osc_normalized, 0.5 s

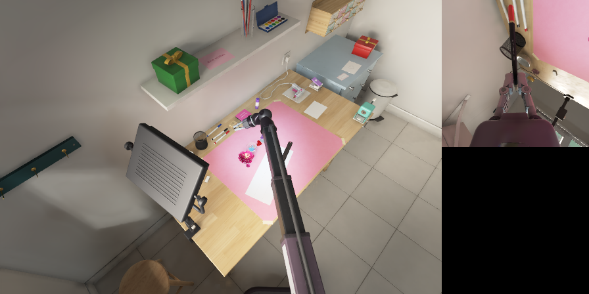R 1024 247 189, 7 79 -61, -67 -41 -62, 7. Camera 148 258 1255, 57 6 -82, 3 -100 -5

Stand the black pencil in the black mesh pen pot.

[0.017, 0.419, 0.101, 0.173, 0.485, -0.227, 1.00]
